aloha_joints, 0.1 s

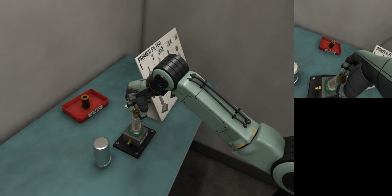R joints 19 -11 123 -18 -80 27, 448 -172 148, -1 0 -100, 67 -75 -1, 37, tips 20 28 149, 31 83 149, 8 84 149, -13 48 78. Torso joints 825. Camera 326 337 636, 14 -77 -63, -96 -25 9
[0.329, -0.190, 2.154, -0.306, -1.401, 0.474, 0.32, 0.020, 0.028, 0.149, 0.031, 0.083, 0.149, 0.008, 0.084, 0.149, -0.013, 0.048, 0.078, 0.825]

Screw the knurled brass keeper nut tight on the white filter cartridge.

[0.439, -0.209, 2.169, -0.091, -1.325, 0.143, 0.31, 0.019, 0.028, 0.149, 0.030, 0.083, 0.149, 0.008, 0.084, 0.149, -0.013, 0.048, 0.080, 0.825]
